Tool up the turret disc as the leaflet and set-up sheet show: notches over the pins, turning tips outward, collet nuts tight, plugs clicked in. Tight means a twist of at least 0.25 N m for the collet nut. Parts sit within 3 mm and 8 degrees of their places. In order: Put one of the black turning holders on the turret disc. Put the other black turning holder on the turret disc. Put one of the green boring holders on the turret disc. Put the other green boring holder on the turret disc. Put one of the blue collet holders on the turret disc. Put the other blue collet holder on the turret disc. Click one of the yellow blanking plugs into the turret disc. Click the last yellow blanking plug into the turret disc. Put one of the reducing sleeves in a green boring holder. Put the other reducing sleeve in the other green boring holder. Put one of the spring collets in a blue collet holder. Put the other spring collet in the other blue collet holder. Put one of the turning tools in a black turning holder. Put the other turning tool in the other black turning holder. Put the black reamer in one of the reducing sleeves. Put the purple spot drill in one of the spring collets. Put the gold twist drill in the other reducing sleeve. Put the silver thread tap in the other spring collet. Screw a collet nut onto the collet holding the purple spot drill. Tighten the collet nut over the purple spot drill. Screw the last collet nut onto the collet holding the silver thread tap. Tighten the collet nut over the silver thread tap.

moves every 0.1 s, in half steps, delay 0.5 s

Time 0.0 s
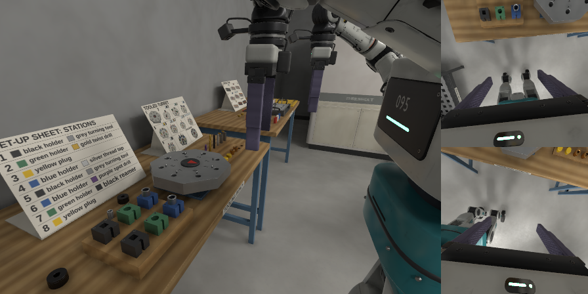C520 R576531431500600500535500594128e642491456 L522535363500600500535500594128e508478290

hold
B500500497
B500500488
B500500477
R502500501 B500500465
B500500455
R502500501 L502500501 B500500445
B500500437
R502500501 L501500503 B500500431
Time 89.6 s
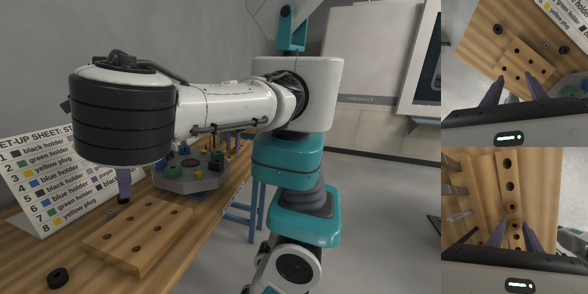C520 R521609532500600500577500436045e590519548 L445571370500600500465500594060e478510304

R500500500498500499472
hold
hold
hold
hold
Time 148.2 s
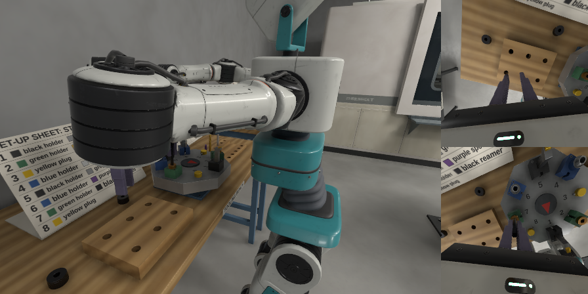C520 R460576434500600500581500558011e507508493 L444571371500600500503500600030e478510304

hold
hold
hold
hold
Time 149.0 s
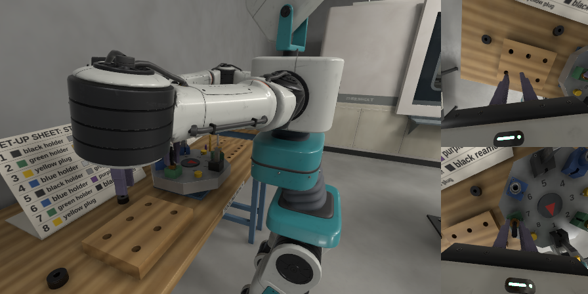C520 R460583434500600500581500558024e507511493 L444571371500600500503500600030e478510304

R501396503500502500504
R504382515500506500500
R511402536501510498500
R520454569501514498500
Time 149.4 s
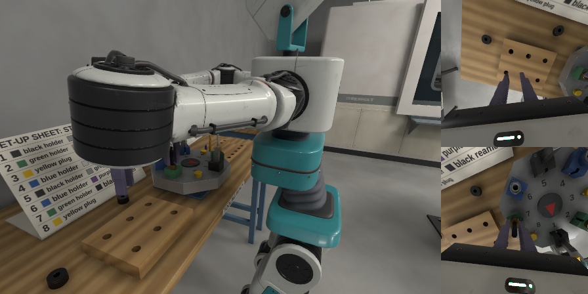C520 R460583434500600500581500558024e507511493 L444571371500600500503500600030e478510304

R529506598500518500500
R534534609500518500500
R534542609501518498500
R533546607501518498500
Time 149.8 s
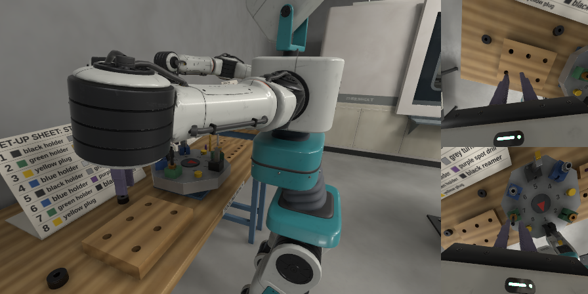C520 R461560438500600500584500555028e509499496 L444571371500600500503500600030e478510304

R533546607501518498500e561516576
R533544609501518498500
R533544609500518500500
R533544607500518500500
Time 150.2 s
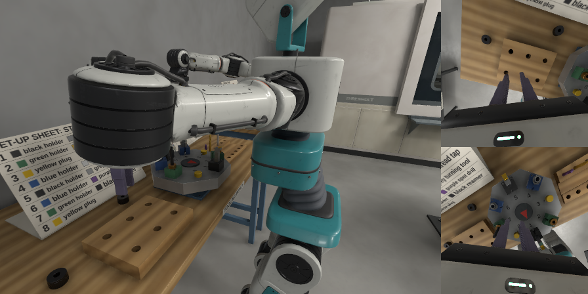C520 R467565461500600500590500543028e519502516 L444571371500600500503500600030e478510304

R533544609501518498500
R533544609501518498500
R533546607501516498500
R533550602500516500500
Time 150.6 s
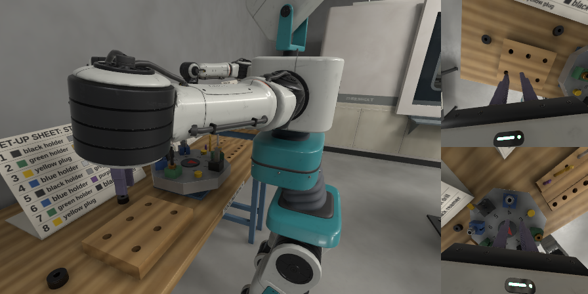C520 R474575485500600500595500530028e533507532 L444571371500600500503500600030e478510304

R529552593502514501500
R517532557502508501500
R505510518
hold
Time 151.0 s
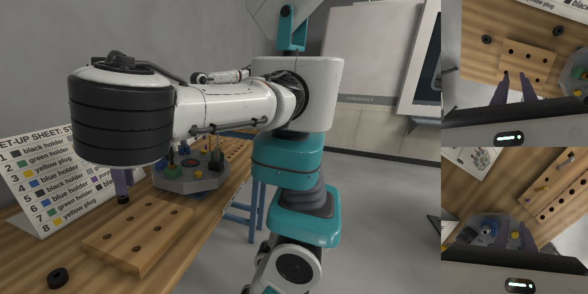C520 R481585508500600500599500517028e548512542 L444571371500600500503500600030e478510304

hold
hold
hold
R501532498501502498500
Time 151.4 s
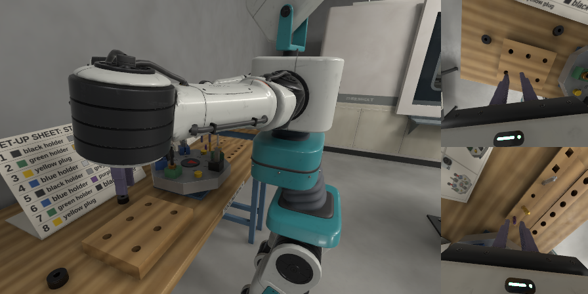C520 R485592521500600500599500510028e556516545 L444571371500600500503500600030e478510304

R502564496e495520497
R501566498500502500500e495520497
R500546500
R502524501
R500506500
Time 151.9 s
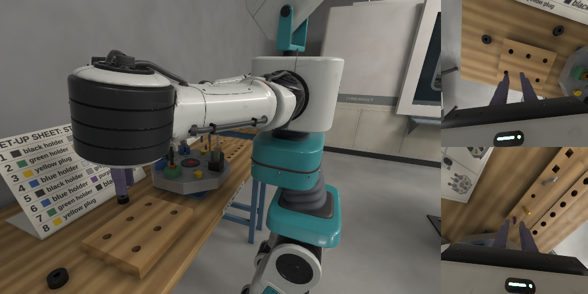C520 R485592521500600500599500510028e555517545 L444571371500600500503500600030e478510304

hold
R500500500500500500472
hold
hold
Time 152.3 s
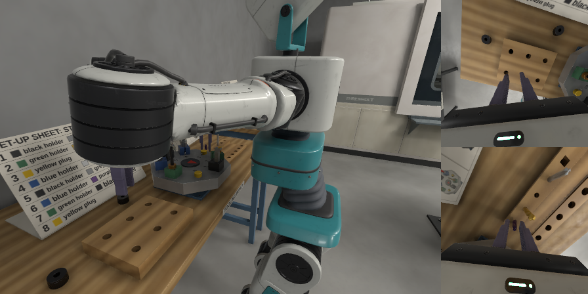C520 R485604521501600500600499509028e554520544 L444572371500600500503500600030e478510304

hold
hold
hold
hold
hold
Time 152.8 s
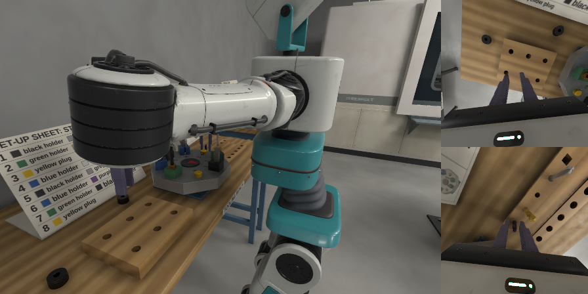C520 R485605521500600500600500509018e554520544 L444571371500600500503500600030e478510304

R500452500
R500412500
R501432498
hold
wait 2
